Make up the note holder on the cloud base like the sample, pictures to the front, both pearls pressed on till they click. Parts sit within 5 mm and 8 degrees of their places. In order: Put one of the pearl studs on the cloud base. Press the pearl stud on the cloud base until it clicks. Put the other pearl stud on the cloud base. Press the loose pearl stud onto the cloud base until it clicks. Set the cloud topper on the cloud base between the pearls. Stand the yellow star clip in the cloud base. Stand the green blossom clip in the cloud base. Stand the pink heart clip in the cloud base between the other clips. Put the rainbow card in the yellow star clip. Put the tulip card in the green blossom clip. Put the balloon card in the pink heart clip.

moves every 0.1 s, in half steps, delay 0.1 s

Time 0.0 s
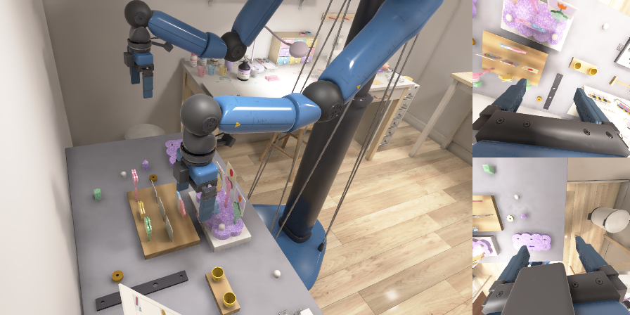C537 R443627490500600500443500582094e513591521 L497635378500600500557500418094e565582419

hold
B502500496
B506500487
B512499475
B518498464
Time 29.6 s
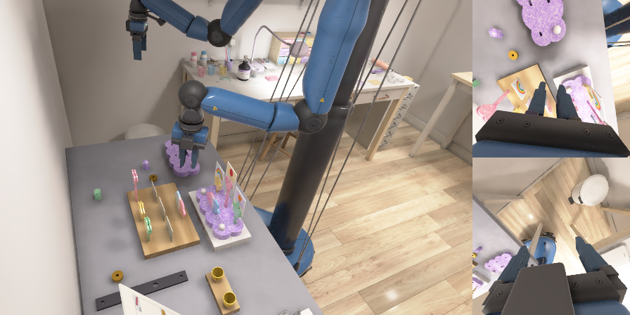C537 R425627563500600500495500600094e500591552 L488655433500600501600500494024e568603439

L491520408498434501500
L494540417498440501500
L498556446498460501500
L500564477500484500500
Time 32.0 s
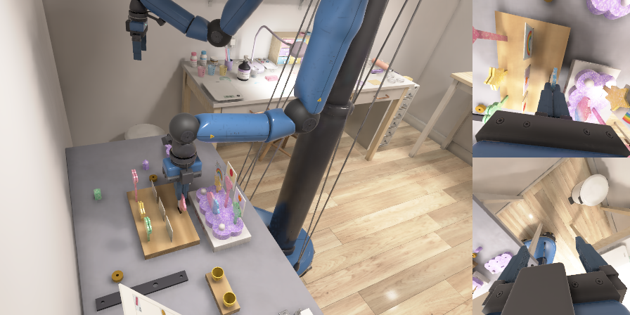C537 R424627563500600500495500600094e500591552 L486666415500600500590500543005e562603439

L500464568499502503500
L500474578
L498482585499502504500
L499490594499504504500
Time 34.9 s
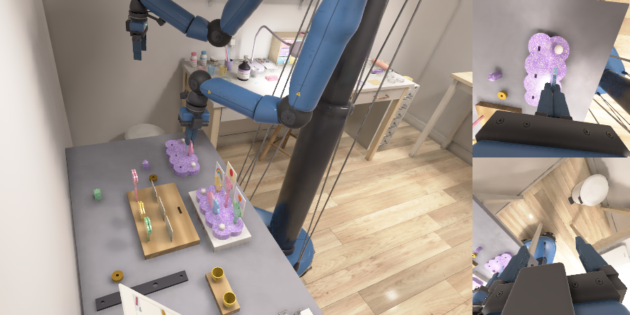C537 R425627563500600500495500600094e500591552 L485669482491599496592510537005e558603443

L504502501
L505500502
L505502502
L504502501
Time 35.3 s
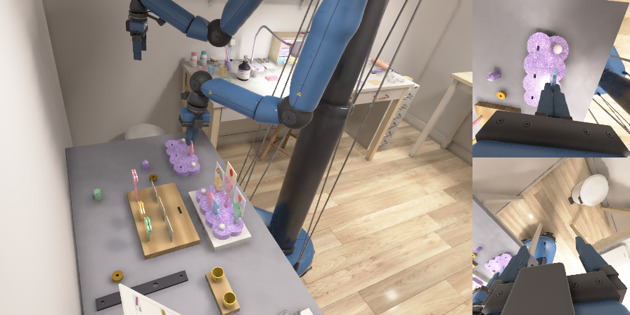C537 R425627563500600500495500600094e500591552 L485669482490599496592511537005e559603443

L502504499
L499506498502500495500
L496506499503500490500
L496508499503500490500
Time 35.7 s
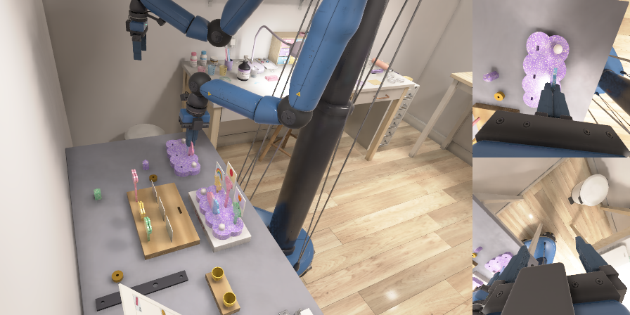C537 R425627563500600500495500600094e500591552 L485670482493600497592508537005e558603443

L496508499504502492500
L495508498504500492500
L497508497502500495500
L497506499
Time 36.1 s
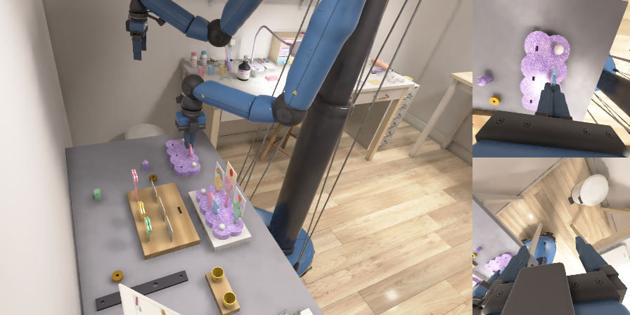C537 R425627563500600500495500600094e500591552 L484672482500600500593500537005e555603444

hold
hold
L500502500500500500523
hold
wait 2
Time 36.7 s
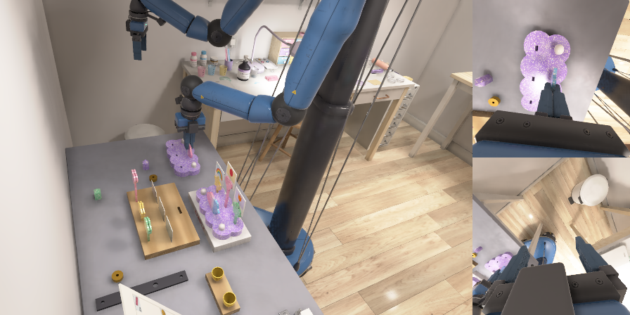C537 R425627563500600500495500600094e500591552 L484673481500600500593500537005e554603445

hold
hold
L500492500
L500472500
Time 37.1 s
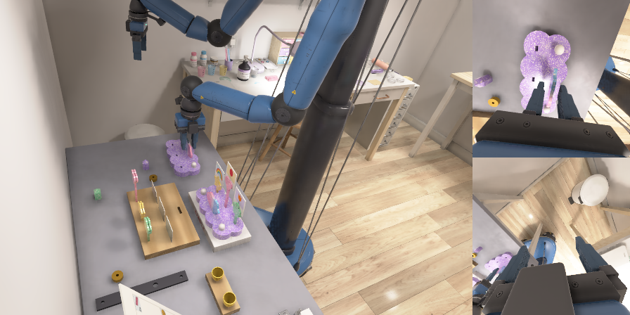C537 R424627563500600500495500600094e500591552 L484673482500600500593500537028e554603445

L498452494
L492438471
L485434444
L480448418500498500500
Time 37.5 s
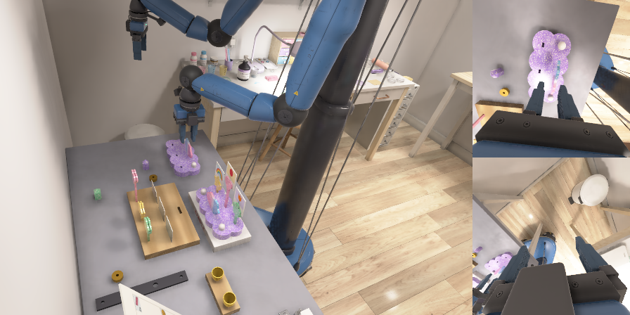C537 R425627563500600500495500600094e500591552 L483662477500600500593500537028e555603444

L478468400
L479478393499498498500
L479482391497496499500
L479488391498496501500
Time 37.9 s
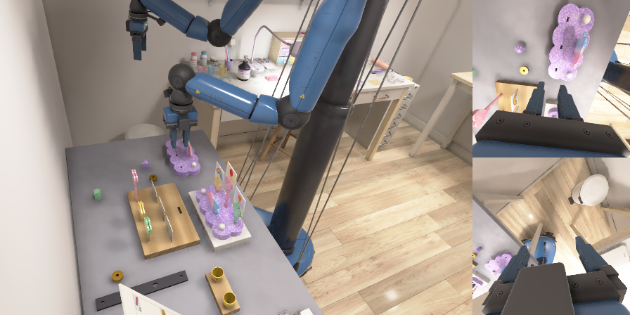C537 R425627563500600500495500600094e500591552 L478654455500600501592500538028e557603441

L479492391
L479498391498498501500
L476502390498496501500
L472508391
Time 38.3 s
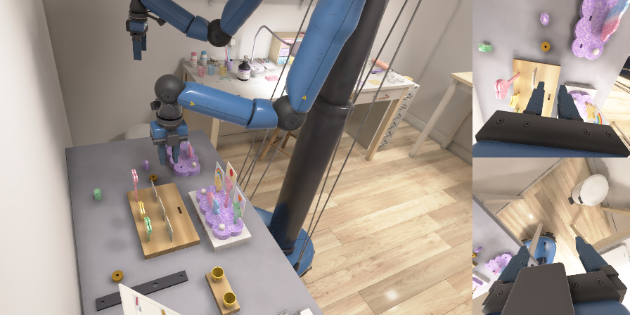C537 R425627563500600500495500600094e500591552 L474653431500600500591500541028e554603439

L469514394499498498500
L464524398499496498500
L459534408
L465544436
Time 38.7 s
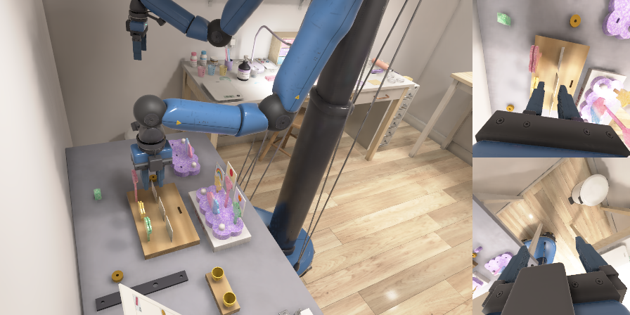C537 R425627563500600500495500600094e500591552 L466657408501600501590499543028e544601433

L473550465
L486550486
L497542497
L500524500499500503500
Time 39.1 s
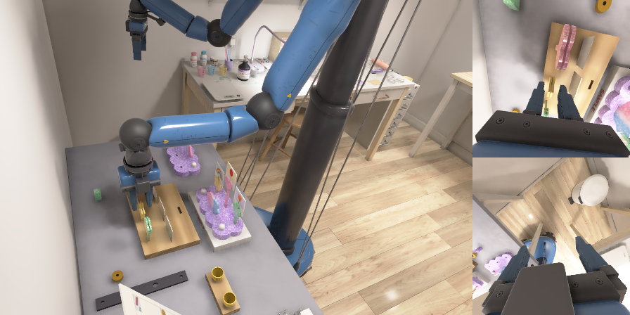C537 R424627563500600500495500600094e500591552 L461668401501600501590499543028e536598428

hold
hold
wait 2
L500500500500500500472
hold
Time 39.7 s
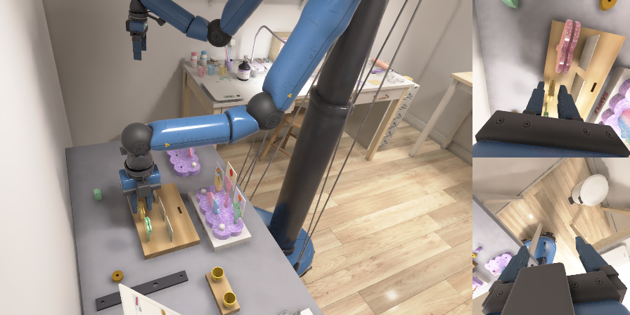C537 R425627563500600500495500600094e500591552 L461670401500600500590500543028e536598428

hold
hold
hold
hold
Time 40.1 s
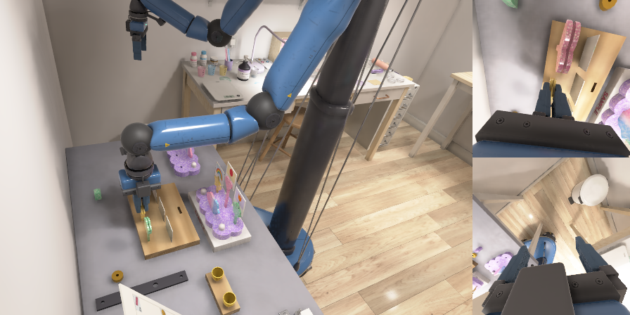C537 R425627563500600500495500600094e500591552 L461670401500600500590500543010e536598428

L500494500
L500478500
L501460504
L506444511
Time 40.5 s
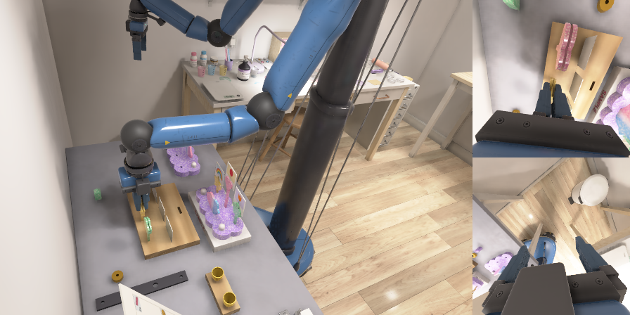C537 R424627563500600500495500600094e500591552 L461667401500600500590500543009e536598429

L511438519
L518446540501500497500
L524458562501502496500
L526470575502504493500
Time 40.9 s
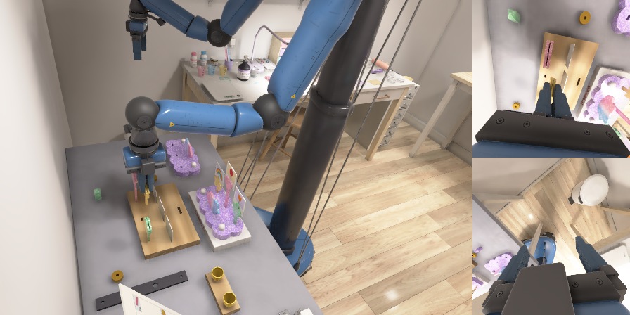C537 R425627563500600500495500600094e500591552 L464654408500600500590500543009e540599431

L527482584504504492500
L527494594504502492500
L526504603504504492500
L525510608506504492500
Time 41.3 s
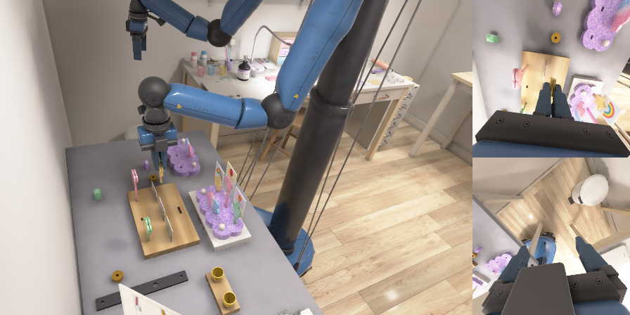C537 R425627563500600500495500600094e500591552 L470651428506600501591494540009e545601436

L523516607506504492500
L523524602504504492500
L523532596504502494500
L519538578
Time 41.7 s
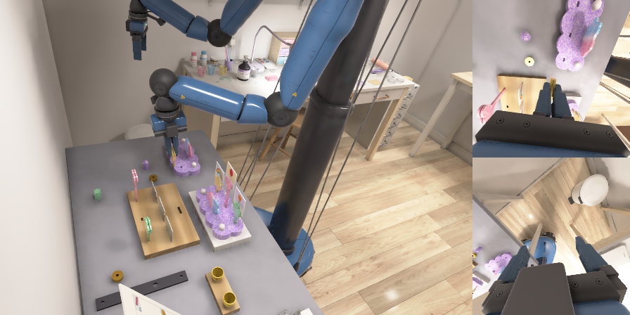C537 R425627563500600500495500600094e500591552 L476656451512599503592488537009e548602440

L515540556
L509534533502500499500
L505522513
L501510504
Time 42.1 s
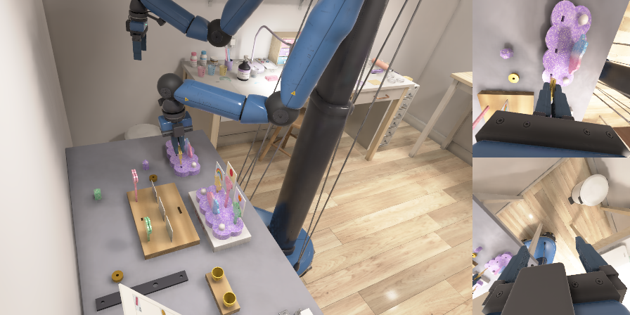C537 R425627563500600500495500600094e500591552 L479664462513599505592486537009e549602442

hold
hold
L502500499
hold
hold
